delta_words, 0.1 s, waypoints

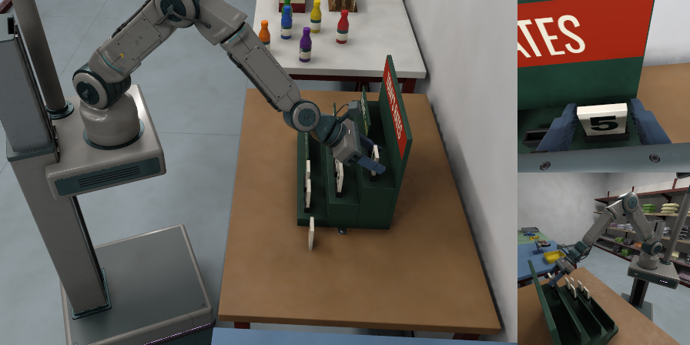R 285 818 933, 84 54 -4, -5 0 -100, 60. Base. Camera 1017, 0 68 73, 100 0 0

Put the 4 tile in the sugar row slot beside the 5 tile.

R left 10 up 15 tipaway 0 B499500500
